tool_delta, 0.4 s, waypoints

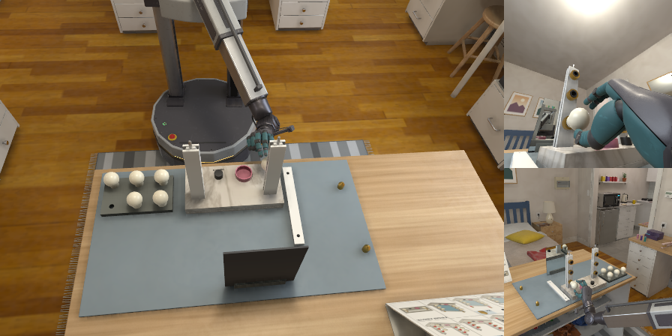R 89 880 636, 8 8 -99, -42 -90 -11, 51, tips 15 15 122, 24 80 123, 7 80 123, -8 30 75, -18 32 67. Base. Camera 973, 4 83 56, 100 -5 0

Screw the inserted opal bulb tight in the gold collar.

R503498500495495403501t500500500i500500500m500500500r499502503l500501504 B500500500
